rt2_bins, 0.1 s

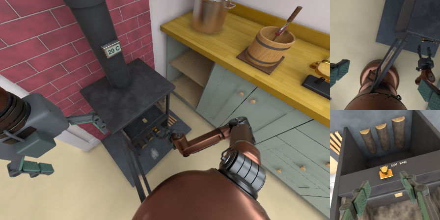R 565 -260 460, 68 1 -73, -1 100 0, 67. L 506 65 1035, 0 0 -100, 0 -100 0, 138. Camera 287 -46 1380, 37 -35 -86, -69 -73 0

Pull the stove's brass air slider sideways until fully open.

0 124 128 133 128 128 127 116 128 128 128 128 128 128 0
